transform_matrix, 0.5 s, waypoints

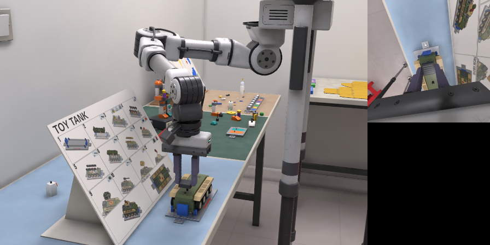R 330 461 90, 0 0 -100, 100 3 0, 30. Base. Camera 5 1373 520, 33 -90 -28, -94 -34 1
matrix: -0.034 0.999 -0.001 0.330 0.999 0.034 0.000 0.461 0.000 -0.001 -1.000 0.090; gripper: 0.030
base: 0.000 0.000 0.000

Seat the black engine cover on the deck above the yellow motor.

matrix: -0.036 0.999 -0.001 0.331 0.999 0.036 0.001 0.459 0.001 -0.001 -1.000 0.081; gripper: 0.021
